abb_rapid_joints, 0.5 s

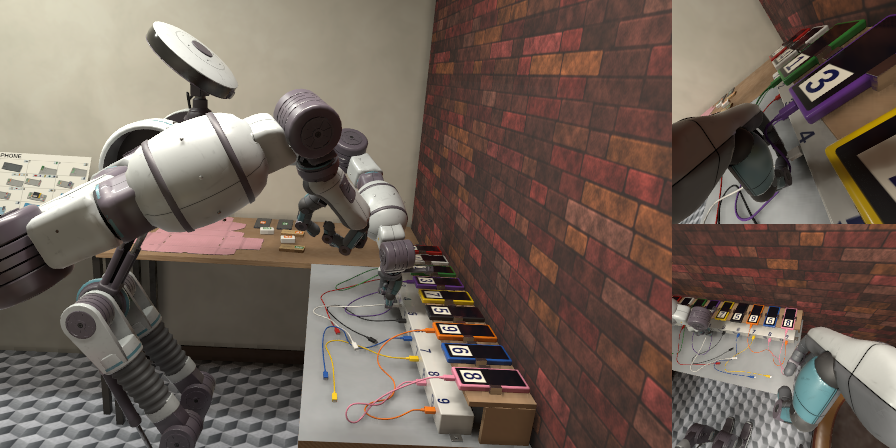R joints 146 100 -94 115 -68 94 -141, 449 -490 418, -35 49 -80, 90 -6 -43, 9, tips 24 37 133, 26 79 135, 8 54 93. L joints 117 17 -122 93 -96 100 -14, 673 100 24, -6 7 -100, 3 -100 -7, 0, tips 24 -48 134, 28 -65 136, 9 -56 78. Torso joints 462. Base. Camera 435 -1366 707, 4 96 -28, 100 -2 6
T_ROB_R: MoveAbsJ [145.8,99.8,-94.3,114.6,-67.8,94.0,-141.0], vmax, fine, tool0;
T_ROB_R: g_MoveTo 9.0;
T_ROB_R: Set_thumb [24.1,37.3,133.0];
T_ROB_R: Set_index [26.0,79.3,135.4];
T_ROB_R: Set_middle [8.3,54.2,92.8];
T_ROB_L: MoveAbsJ [117.3,17.1,-121.7,92.6,-95.7,99.7,-13.6], vmax, fine, tool0;
T_ROB_L: g_MoveTo 0.0;
T_ROB_L: Set_thumb [24.1,-47.9,133.9];
T_ROB_L: Set_index [27.9,-65.2,135.8];
T_ROB_L: Set_middle [9.0,-56.2,78.3];
Set_torso [462.3];
Set_base [0.0,0.0,0.0];

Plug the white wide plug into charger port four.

T_ROB_R: MoveAbsJ [145.7,99.6,-94.4,114.4,-67.8,93.9,-141.0], vmax, fine, tool0;
T_ROB_R: Set_thumb [24.0,36.6,132.9];
T_ROB_R: Set_index [25.9,79.5,135.3];
T_ROB_R: Set_middle [8.0,54.4,92.4];
T_ROB_L: MoveAbsJ [116.9,16.3,-121.5,89.0,-96.0,99.5,-16.3], vmax, fine, tool0;
T_ROB_L: Set_thumb [28.0,-71.9,117.8];
T_ROB_L: Set_index [32.7,-42.3,118.7];
T_ROB_L: Set_middle [9.0,-56.3,78.2];
Set_base [-0.2,0.0,0.0];
